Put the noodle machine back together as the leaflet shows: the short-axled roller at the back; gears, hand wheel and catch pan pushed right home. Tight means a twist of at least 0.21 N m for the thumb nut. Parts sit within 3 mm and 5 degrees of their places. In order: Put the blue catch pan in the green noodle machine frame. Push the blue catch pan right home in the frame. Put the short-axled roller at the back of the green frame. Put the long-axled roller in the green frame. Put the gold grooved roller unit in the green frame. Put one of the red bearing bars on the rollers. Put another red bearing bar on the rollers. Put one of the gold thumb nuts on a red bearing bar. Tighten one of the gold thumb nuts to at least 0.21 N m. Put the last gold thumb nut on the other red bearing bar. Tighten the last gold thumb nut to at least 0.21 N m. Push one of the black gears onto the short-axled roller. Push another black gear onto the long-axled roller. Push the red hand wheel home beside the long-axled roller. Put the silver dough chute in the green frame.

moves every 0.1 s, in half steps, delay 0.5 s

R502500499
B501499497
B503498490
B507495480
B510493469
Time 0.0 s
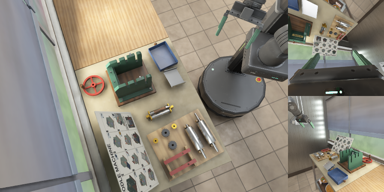C572 R582670358468573440584493446110e694618401

B514490459
B516488450
B519486442
B520484435
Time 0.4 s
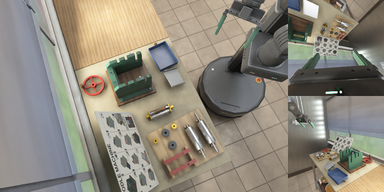C572 R581670360467573441583493444110e694618401

B522483429
B524482425
B525481422
B525480420
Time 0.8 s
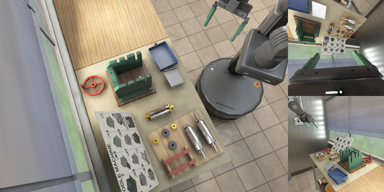C572 R568671370459573445575493434110e687618396

B525480419
B525480420
B525481422
B524482426
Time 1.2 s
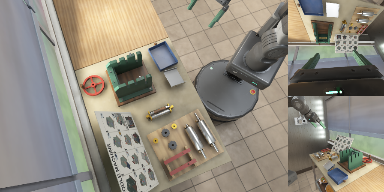C572 R552670389448573455559493420110e674618390

B522483431
B519485438
B517487445
B515489454
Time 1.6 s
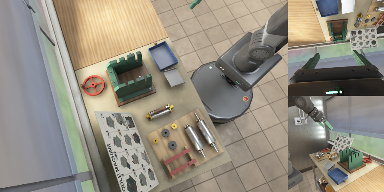C572 R538671415439573469538492408110e657618386

B512491463
B509493472
B506496482
hold
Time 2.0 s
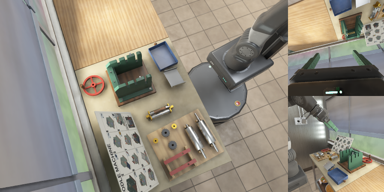C572 R532671438434573482519492402110e642618387

hold
hold
hold
hold
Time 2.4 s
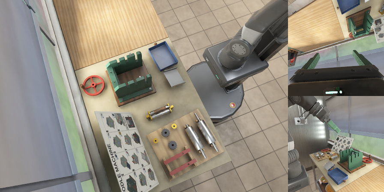C572 R531671451433573489508492401110e634618388

R499502498
R499512498e500514500
R501528497e500530500
R502540499e500540500
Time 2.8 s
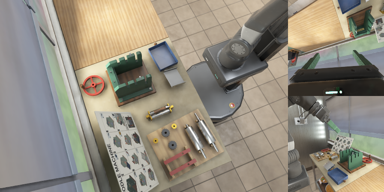C572 R531671451433573489508493401110e633618388

R500548500e500542500
R499552498e498542501
R499546498e500542500
R499540498e500542500
R502542499e500542500
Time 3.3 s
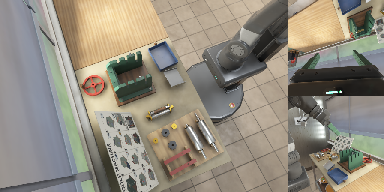C572 R531675451433573489508492401110e633621388

R502542499e500542500
R499540498e500542500
R499540498e500542500
R499540498e500542500
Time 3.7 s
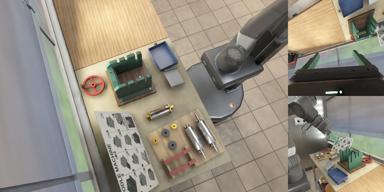C572 R531685451433573489508492401110e633630389

R502540499e500542500
R501532497e502542499
R499520498e502536499
R499508498
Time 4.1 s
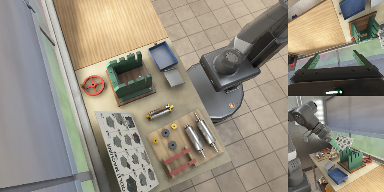C572 R531694451433573489508492401110e633640389

hold
hold
hold
R494534487503494496460
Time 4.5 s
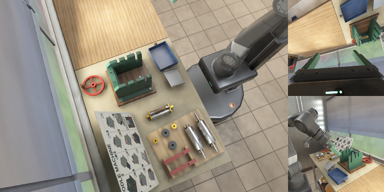C572 R531702451433573489508492401110e633649388

R485568474505488493460
R479588466505484491460
R480594463506482490500
R483592464506484490500
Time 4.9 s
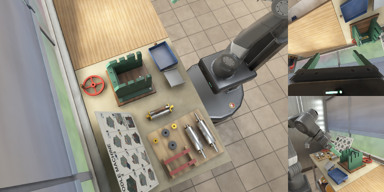C572 R531703451433573489508493401110e633651388

R484578468505486491467
R489556477504490494500
R492538484503494496500
R494540483503492496500
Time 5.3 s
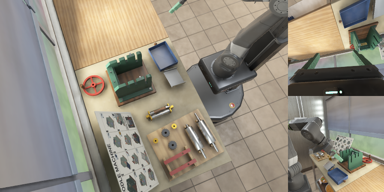C572 R528717446438577486517495402102e631651391

R490552480504490494500
R484572472505488491500
R481590465506484490500
R480598463506482490500
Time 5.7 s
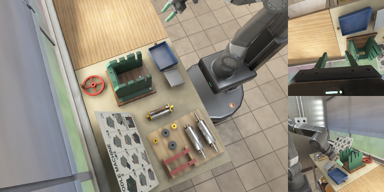C572 R525732440444581483526497403058e626650395

R480598463506482490500
R480586468505486493500
R482570476502492495500
R486546485501496497500
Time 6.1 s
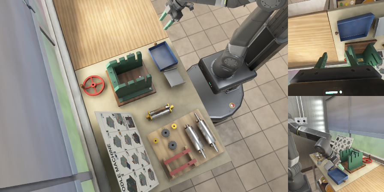C572 R522746435449584481533499406058e620651398

R489528492
R496512495
hold
hold
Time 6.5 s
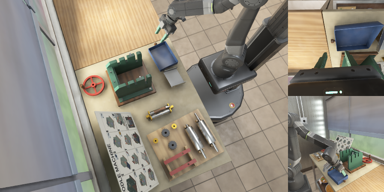C572 R517766428457588479544500410058e605653402

hold
hold
hold
R502498499
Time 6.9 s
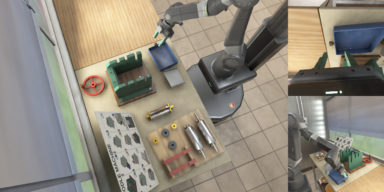C572 R515771426458588479545500411058e598654404

hold
R502498499
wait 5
R488522494
R480544490
R477548489
R482538491
R485532492
R487528491
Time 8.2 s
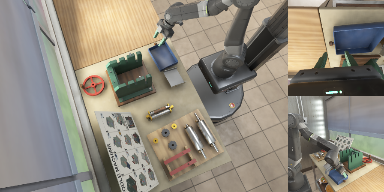C572 R515771426458588479545500411058e598654404

R489524492
R493518495
R496510497
hold
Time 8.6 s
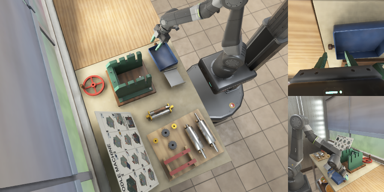C572 R511780425458589479545500411058e589657406

hold
R502498499500500500460
R502498499500500500460
R502500499500500500460
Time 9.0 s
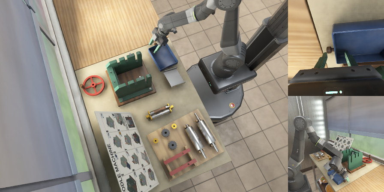C572 R508786423458589479545500411058e583660407

R502500499500500500460
R502498499500500500476
hold
hold
hold
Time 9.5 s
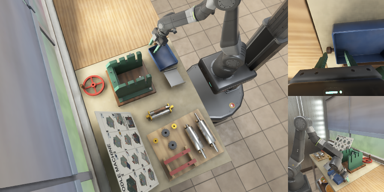C572 R508786423458588479545500411046e583660407

hold
hold
R501468497
R501436497501496502500
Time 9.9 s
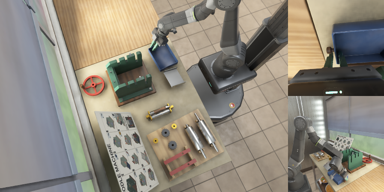C572 R508786423459589479545500411010e583660407

R503424496505486502500
R503430492509476500500
R502440490513468500500
R500450491513466500500
R500456491513464500500
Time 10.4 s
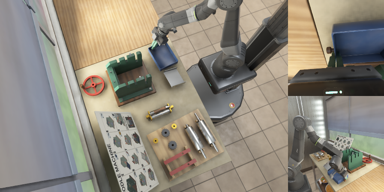C572 R508782423458588479545500411003e584659406

R499456489513464500500
R502456490513466500500
R502456490514466502500
R504458489513464500500
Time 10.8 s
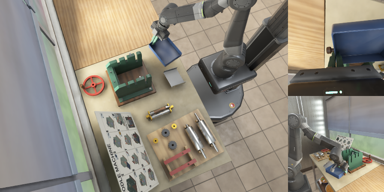C572 R508768422462590479562508422003e594655403

R504460489513464500500
R505466491513464500500
R507470492513464500500
R509474491513464498500
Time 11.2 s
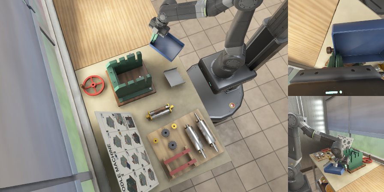C572 R508760420466592479578514439003e599654401

R511476490511464499500
R512480492511464499500
R514484493510464497500
R514486493510464497500
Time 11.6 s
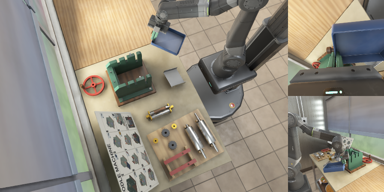C572 R509752418471594480591521464003e602653399

R514488493511464499500
R516490492510464497500
R518492491512464497500
R519494493512464497500
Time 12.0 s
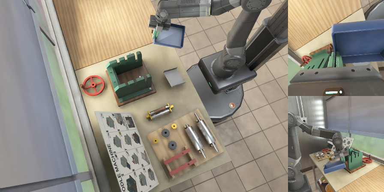C572 R511747416476595481597523493003e604652398

R519496493510464497500
R519498493509464496500
R520498495509464496500
R520498495510464497500
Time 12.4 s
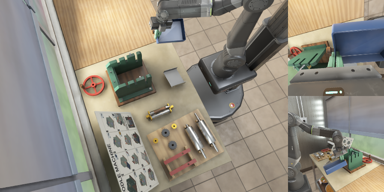C572 R514745415482597483595521521003e606652398

R520500495510462497500
R522502494510462497500
R522502494509464496500
R522502494509464496500
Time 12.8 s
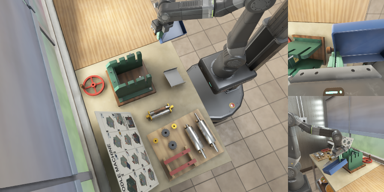C572 R518744414489599487585516551003e607652397

R522504494510464497500
R522506496510464497500
R521504497510466497500
R518504496509470496500
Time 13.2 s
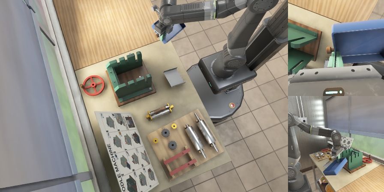C572 R522745413494599491567511573003e609652396

R515504495507474497500
R514504498507476497500
R516504497508476498500
R518506496508470498500
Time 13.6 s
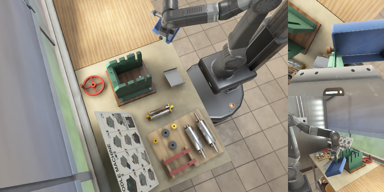C572 R526746412497600495548505588003e611651395

R521508497508466498500
R521508497509464496500
R520506495509464496500
R520508495509464496500
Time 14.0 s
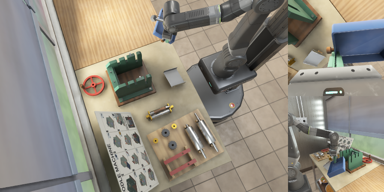C572 R530747411501600501526499597003e612651395

R520508495510464497500
R520508495510464497500
R520508495509464496500
R518508496509464496500
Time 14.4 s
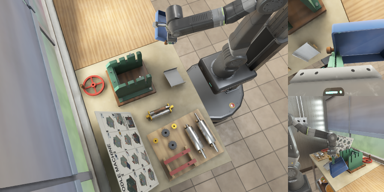C572 R534749410502600507500493600003e615651394

R517508494509462496500
R515508495509462496500
R515508495510464497500
R515508495510464497500
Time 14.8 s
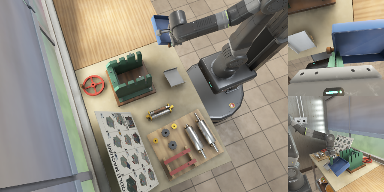C572 R538751409502599514473487595003e618651394

R513508494509464496500
R510508493509464496500
R510508493509464496500
R510508493509464496500
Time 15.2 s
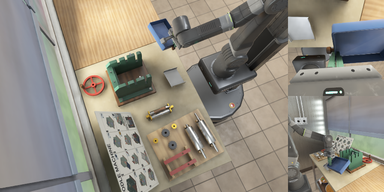C572 R541754408500598520447483583003e620650394

R508508494509464496500
R505508493509464496500
R505508493508464494500
R501508493508464494500
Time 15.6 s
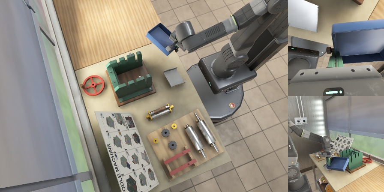C572 R544756407497596527426480564003e623650394

R498508492508464494500
R495508489511464495500
R490508489510464493500
R486510489510464493500
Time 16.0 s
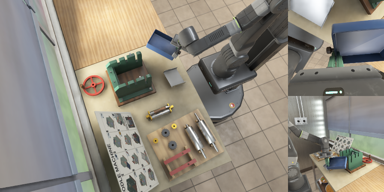C572 R545758405494595531412480543003e624650395

R481510489512466492500
R481508489512466492500
R480508487511466490500
R481508489509466491500
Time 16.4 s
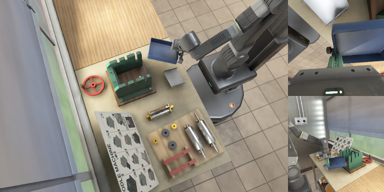C572 R545760404490593535403483516003e623650394

R481508489508470494500
R488504493507478497500
R493502495505486497500
R496500497502492499500
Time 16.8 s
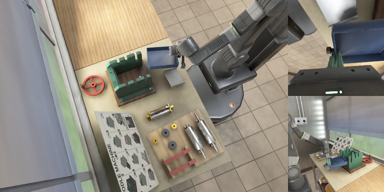C572 R541762401486590541401492485003e618651392

hold
hold
hold
hold
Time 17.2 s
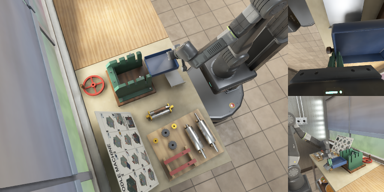C572 R538764399483588543406498465003e614651390

hold
R497498499
R494498501500500500500
R492498502
R489496501
R488496499500498500500
R489498496
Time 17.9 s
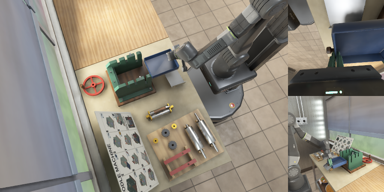C572 R537764399482588543407499463003e614651389

R491498495
R491498495
R492498497
hold
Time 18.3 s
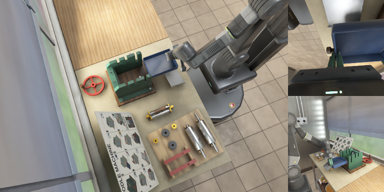C572 R536764399483588544407500463003e612651389

hold
hold
R478498491498502501500
R453498481
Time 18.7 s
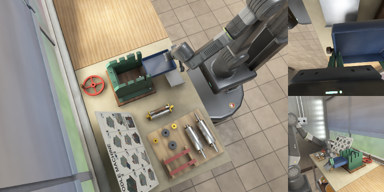C572 R533764398483588544407500462003e610652388

R439498476
R439498476
R439502476
R445508478
R462522485
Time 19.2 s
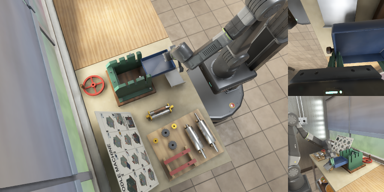C572 R531764397483588543407500463003e608652387

R480536492
R492544497
R496546497
R496542497
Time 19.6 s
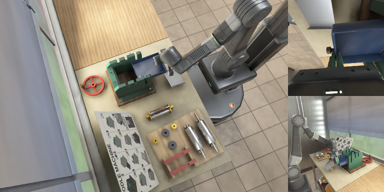C572 R518764392483589543407500463003e597655382

R496536497
R499528498
R502520499498500501540
R503508501498500501540
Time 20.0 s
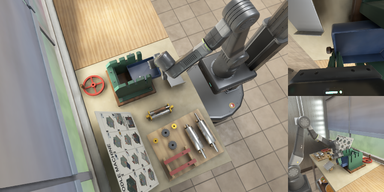C572 R512770390483588544407500463003e588658379

R503500501501500502540
R503500501500500500540
R500500500500500500540
R500498500500500500530
